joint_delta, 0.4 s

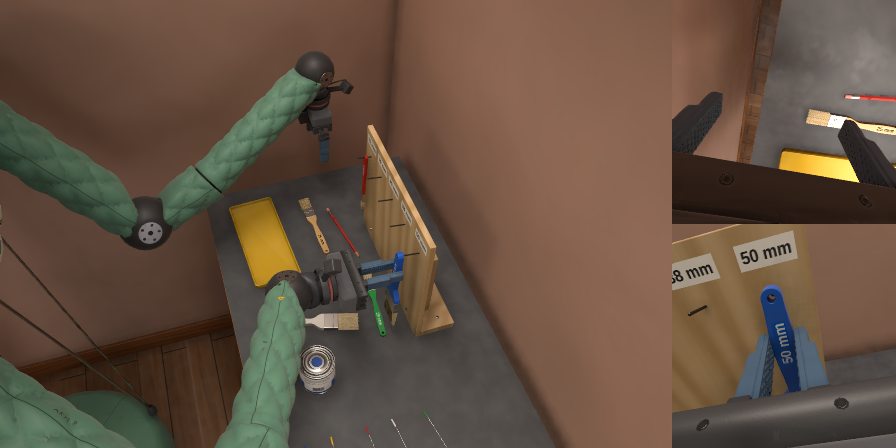R joints 62 45 -96 108 -32 -69 -72, 852 -179 213, 100 -1 -5, -1 -100 0, 20. L joints 33 -12 21 90 -24 -116 -22, 835 300 140, 0 0 -100, 0 -100 0, 110. Torso joints 880. Camera 541 -824 1180, 19 62 -76, 95 -30 -1

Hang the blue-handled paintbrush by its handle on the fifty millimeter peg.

R509490496473505515509480
